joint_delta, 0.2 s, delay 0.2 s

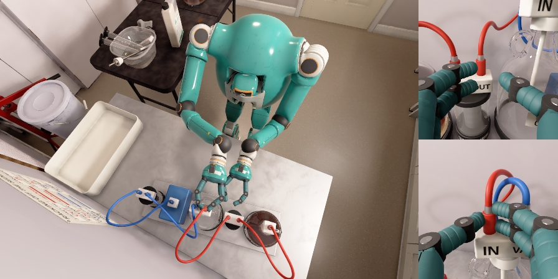R joints 70 13 -41 83 -23 -60 152, 699 42 284, 99 11 -3, 11 -99 3, 7, tips 0 -11 143, 12 12 146, -12 14 146. L joints 32 -1 -12 105 -30 -42 115, 634 108 177, 100 -1 -6, -2 -100 -5, 23, tips 0 20 145, 12 -20 147, -12 -20 146. Torso joints 470. Base. Camera 746 148 1006, -35 -24 -90, -37 92 -10

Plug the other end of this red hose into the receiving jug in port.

R498500500496508497498493t500539469i500465478m500465479 L503501501500501499500501t500500500i500500500m500500500 B500500500
